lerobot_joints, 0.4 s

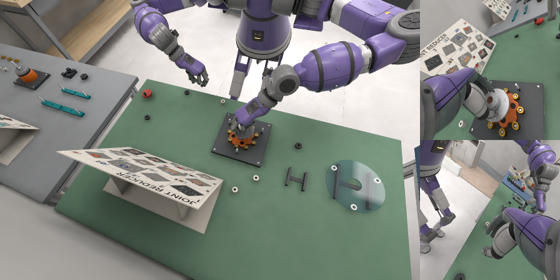R joints 68 75 -44 131 104 -68 -42, 339 -178 102, 0 0 -100, 0 100 0, 29, tips 15 25 124, 24 69 125, 6 69 125, -10 40 66. L joints 129 47 -113 116 73 -40 31, 493 71 96, 0 0 -100, -68 73 0, 32, tips 15 -22 124, 24 -69 125, 6 -70 125, -10 -42 56. Torso joints 420. Base. Camera 876 135 696, -42 -24 -88, -36 93 -8
{"right_j1.pos": 68.4, "right_j2.pos": 74.5, "right_j3.pos": -44.0, "right_j4.pos": 131.1, "right_j5.pos": 104.3, "right_j6.pos": -67.8, "right_j7.pos": -42.2, "right_grip.pos": 30, "right_thumb_x.pos": 14.8, "right_thumb_y.pos": 24.6, "right_thumb_z.pos": 124.5, "right_index_x.pos": 24.1, "right_index_y.pos": 68.6, "right_index_z.pos": 125.5, "right_middle_x.pos": 6.4, "right_middle_y.pos": 68.6, "right_middle_z.pos": 125.5, "right_ring_x.pos": -9.9, "right_ring_y.pos": 40.1, "right_ring_z.pos": 65.6, "left_j1.pos": 129.1, "left_j2.pos": 46.7, "left_j3.pos": -112.8, "left_j4.pos": 115.7, "left_j5.pos": 72.8, "left_j6.pos": -40.3, "left_j7.pos": 31.0, "left_grip.pos": 34, "left_thumb_x.pos": 14.9, "left_thumb_y.pos": -22.5, "left_thumb_z.pos": 124.1, "left_index_x.pos": 24.5, "left_index_y.pos": -69.4, "left_index_z.pos": 125.4, "left_middle_x.pos": 5.7, "left_middle_y.pos": -69.9, "left_middle_z.pos": 125.5, "left_ring_x.pos": -9.8, "left_ring_y.pos": -42.3, "left_ring_z.pos": 55.7, "t1.pos": 419.9, "forward.pos": 0.0, "left.pos": 0.0, "turn_left.pos": 0.0}

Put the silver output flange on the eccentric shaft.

{"right_j1.pos": 68.5, "right_j2.pos": 72.5, "right_j3.pos": -44.8, "right_j4.pos": 131.5, "right_j5.pos": 101.7, "right_j6.pos": -67.6, "right_j7.pos": -39.6, "right_grip.pos": 30, "right_thumb_x.pos": 14.9, "right_thumb_y.pos": 24.2, "right_thumb_z.pos": 124.5, "right_index_x.pos": 24.1, "right_index_y.pos": 68.7, "right_index_z.pos": 125.5, "right_middle_x.pos": 6.5, "right_middle_y.pos": 68.0, "right_middle_z.pos": 125.4, "right_ring_x.pos": -9.9, "right_ring_y.pos": 40.4, "right_ring_z.pos": 65.3, "left_j1.pos": 128.4, "left_j2.pos": 46.7, "left_j3.pos": -113.0, "left_j4.pos": 115.2, "left_j5.pos": 72.7, "left_j6.pos": -39.6, "left_j7.pos": 30.0, "left_grip.pos": 18, "left_thumb_x.pos": 15.9, "left_thumb_y.pos": -43.2, "left_thumb_z.pos": 118.3, "left_index_x.pos": 22.9, "left_index_y.pos": -60.3, "left_index_z.pos": 123.3, "left_middle_x.pos": 5.7, "left_middle_y.pos": -59.6, "left_middle_z.pos": 122.1, "left_ring_x.pos": -9.7, "left_ring_y.pos": -42.1, "left_ring_z.pos": 56.0, "t1.pos": 419.9, "forward.pos": 0.1, "left.pos": 0.0, "turn_left.pos": 0.0}
